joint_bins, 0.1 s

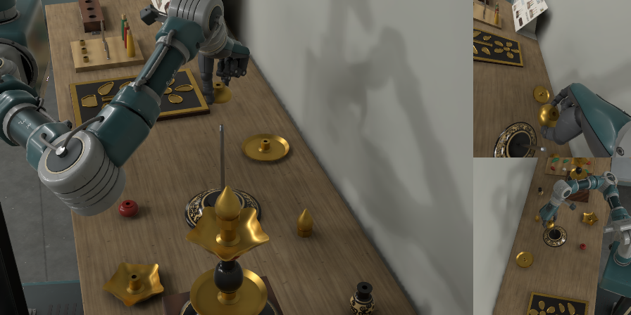R joints 94 60 -66 113 105 -78 -3, 462 -124 252, 0 -1 -100, 50 87 -1, 29, tips 15 16 124, 14 76 125, 7 45 63, -10 43 56, -22 42 51. Torso joints 573. Base. Camera 402 -1246 888, 7 81 -58, 100 -8 0

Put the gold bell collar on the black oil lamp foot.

126 133 129 127 130 127 122 37 128 128 128 128 128 128 128 128 128 128 128 128 128 128 128 128 128 128 128
